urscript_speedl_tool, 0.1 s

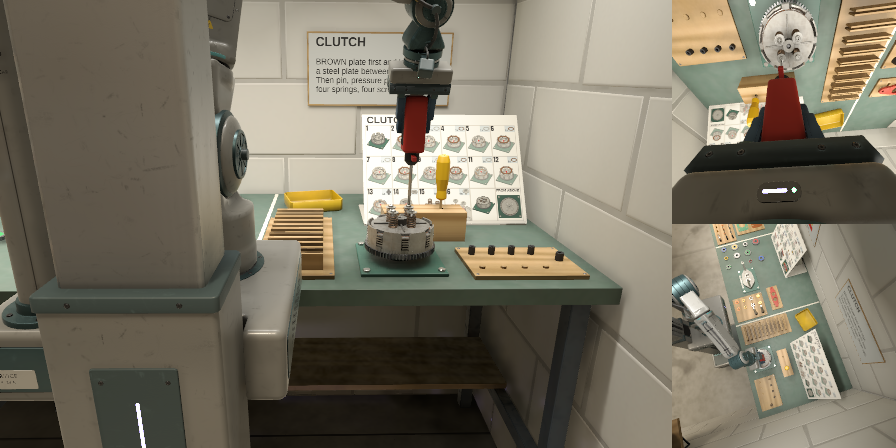R 152 101 939, -1 94 34, -100 -1 -1, 42. Base. Camera 1155, 0 31 95, 100 -1 0

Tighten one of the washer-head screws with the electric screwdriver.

speedl(in_tool([0.009, -0.001, 0.022, 0.00, 0.00, 0.00]), a=5)
rq_move(181)
set_base([0.000, 0.000, 0.00])
